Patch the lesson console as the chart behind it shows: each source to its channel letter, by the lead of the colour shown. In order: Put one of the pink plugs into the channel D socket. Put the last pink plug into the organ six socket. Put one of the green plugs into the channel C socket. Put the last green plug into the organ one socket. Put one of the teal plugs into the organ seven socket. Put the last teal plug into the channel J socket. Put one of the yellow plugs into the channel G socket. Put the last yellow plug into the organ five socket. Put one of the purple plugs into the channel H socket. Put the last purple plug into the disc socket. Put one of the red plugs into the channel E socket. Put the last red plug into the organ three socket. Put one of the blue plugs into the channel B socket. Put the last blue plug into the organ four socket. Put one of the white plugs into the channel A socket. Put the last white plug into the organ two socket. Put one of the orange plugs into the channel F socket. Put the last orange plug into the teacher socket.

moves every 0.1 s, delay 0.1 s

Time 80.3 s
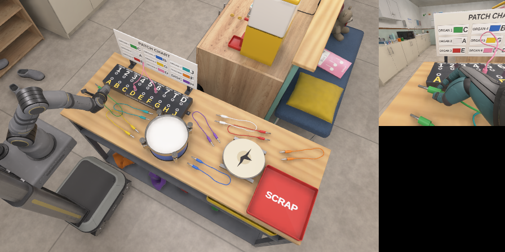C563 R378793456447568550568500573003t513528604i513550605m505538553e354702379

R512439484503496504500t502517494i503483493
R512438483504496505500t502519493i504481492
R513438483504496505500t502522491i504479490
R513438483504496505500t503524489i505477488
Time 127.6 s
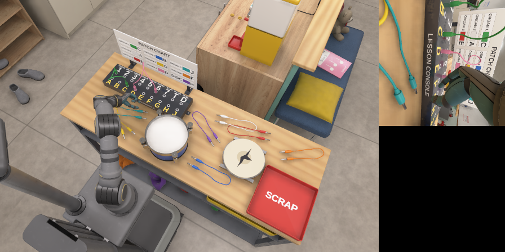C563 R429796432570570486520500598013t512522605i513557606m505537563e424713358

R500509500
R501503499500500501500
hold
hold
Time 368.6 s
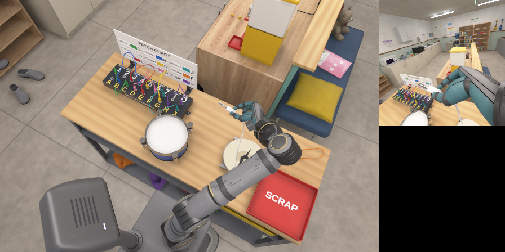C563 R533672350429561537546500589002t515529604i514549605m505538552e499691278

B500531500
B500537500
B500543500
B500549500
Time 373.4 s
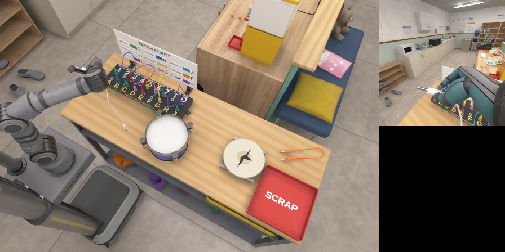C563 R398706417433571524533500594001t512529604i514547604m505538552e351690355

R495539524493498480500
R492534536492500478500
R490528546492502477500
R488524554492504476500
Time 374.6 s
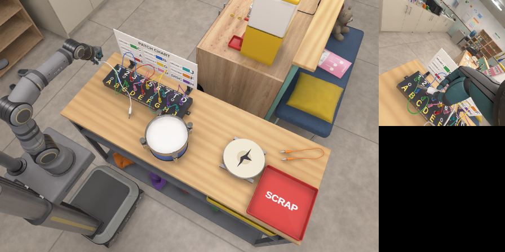C563 R391738458498600499541502591000t513530604i514548604m505538552e350691363

R489546544491505477500
R490547540490505477500
R491546535490505477500
R492545530489505477500
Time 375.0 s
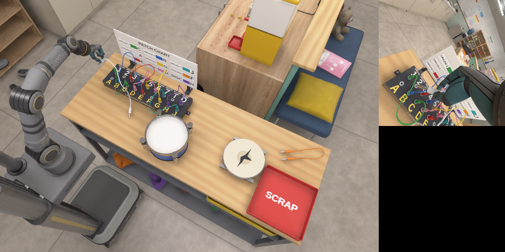C563 R388752472522597488545501589000t513530604i514548604m505538552e355695376

R493542524489505477500
R494539518488505478500
R495536513488504478500t505523489
R496534509488504479500
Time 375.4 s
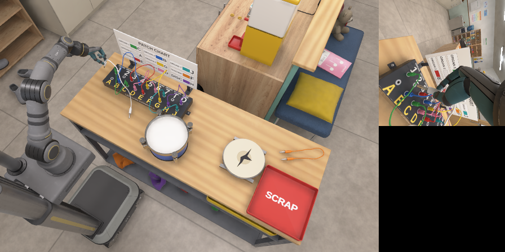C563 R386766480544586474550501586000t513530604i514548604m505538552e353704392

R497533507489503480500t504517493i502485493
R497533505490503483500t503509497i501492497
R498532504492503486500t502509497i501492497
R499529502493502489500
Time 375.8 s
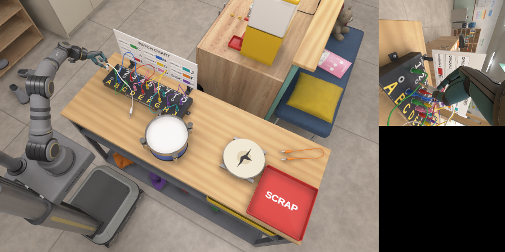C563 R386776482560570461554500584000t516530604i514548604m505538552e349715404

R499526501495501493500t500510497i501490497
R500522500497501496500
R500515500
R501508500500500499500
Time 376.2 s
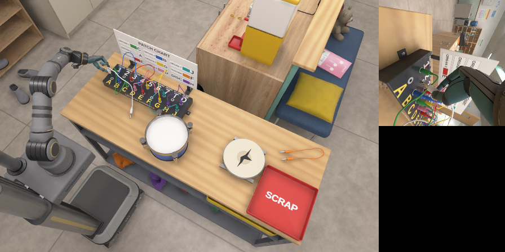C563 R385785483566561456556500583001t517530604i513548605m505538552e346723409

Rt499511497i502489496
hold
hold
hold
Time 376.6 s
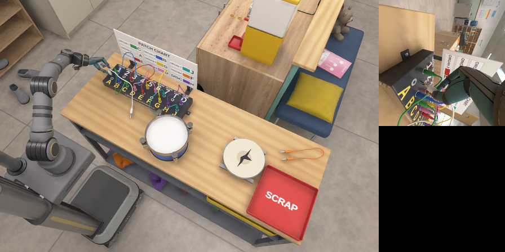C563 R385787483566560456556500583000t516530604i514548605m505538552e346724410

Rt498508497
Rt498508497i501493497
R501499498t497497501i499504502m500499510
Rt498500501i500501502
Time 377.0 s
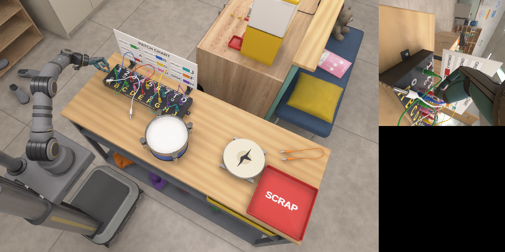C563 R385787483566560456556500583000t515535603i514543603m505538552e346724410

hold
Rt499502501i500496500
hold
Rt501509497i502489496m500500499
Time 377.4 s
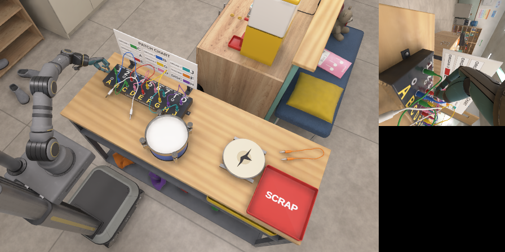C563 R385787483566560456556500583000t513534604i514545606m505536562e346723410

Rt502521491i504479490m500500497
Rt502520492
Rt502515493i503485493
Rt502505497i501494497m500500501
Rt502491499i500508500m500500502
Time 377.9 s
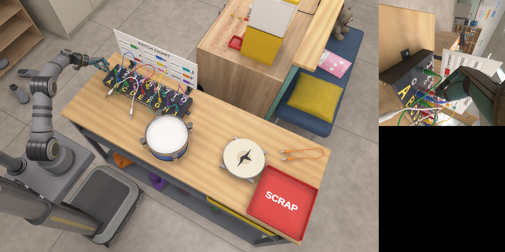C563 R385787483566560456556500583000t511536604i514542605m505537559e346723410

Rt501485500i499516501m500500503
Rt500486500i499516501
Ri499510501
Rt500496500
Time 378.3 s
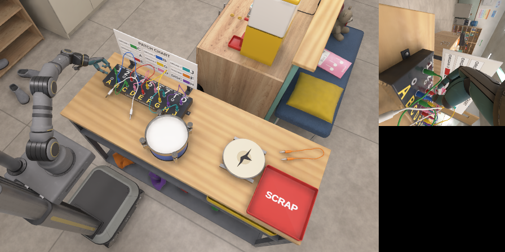C563 R385787483566560456556500583011t512523604i513557606m505536562e346723410

hold
hold
Rt500500501
Rt500501501
hold
Rt500501500
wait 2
R501493499
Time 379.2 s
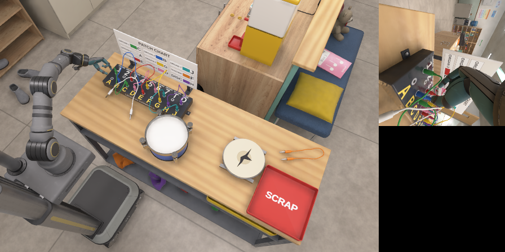C563 R385787483566560456556500583014t513521605i513558606m505536563e346723410

R502483498
R504468495500501500500
R506456492500502500500
R509446488500504501500
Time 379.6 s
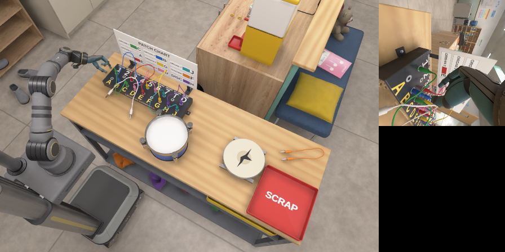C563 R386781482566560455556500583013t513521604i513558606m505536563e346721408

R511442483501505501500
R516446476501506501500
R520455469501507501500
R527468459500509501500
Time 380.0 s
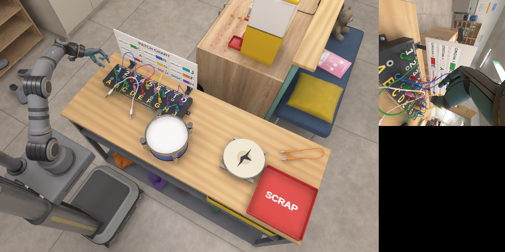C563 R389764476563562453560500580013t513521604i513558606m505536563e347712402

R532481451501511501500
R536490445501513501500
R538496442501514502500
R539501442501516502500
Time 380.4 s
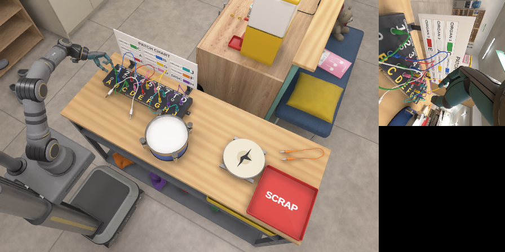C563 R399757461556563446569499572013t513521604i513558606m505536563e349703392

R537505444502517502500
R533514450502519502500
R529525458503520502500
R523539468503522502500
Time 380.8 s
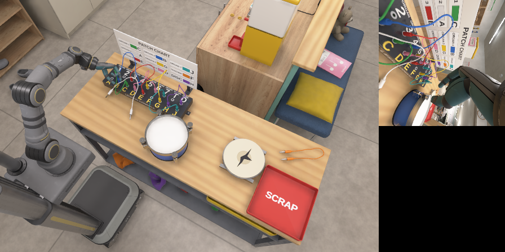C563 R410760443544565438582500558013t513521604i513558606m505536563e352698384

R517553478503523502500
R513562484503524502500
R511566487503523502500e520531533
R509563490503521501500e520532530
